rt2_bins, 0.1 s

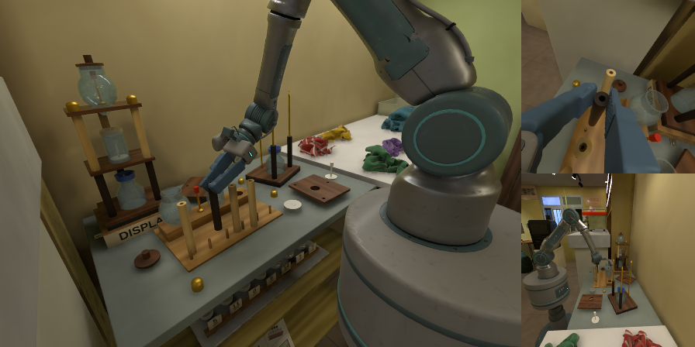R 345 380 180, -35 75 -56, 91 42 0, 20. Base. Camera -227 411 453, 87 -27 -41, -32 -95 -6

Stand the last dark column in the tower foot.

0 141 123 141 125 128 100 225 128 128 128
